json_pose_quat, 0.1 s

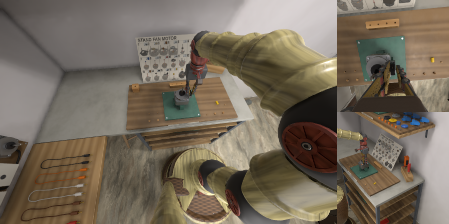R 461 78 154, 0 -1 -100, 11 -99 1, 20. Camera 39 194 677, 47 2 -88, 3 -100 0
{"arm": {"position": [0.461, 0.078, 0.154], "rotation": [0.004, 0.998, 0.055, 0.001], "gripper": 0.020}}

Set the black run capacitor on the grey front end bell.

{"arm": {"position": [0.461, 0.079, 0.157], "rotation": [0.003, 0.998, 0.055, 0.001], "gripper": 0.029}}
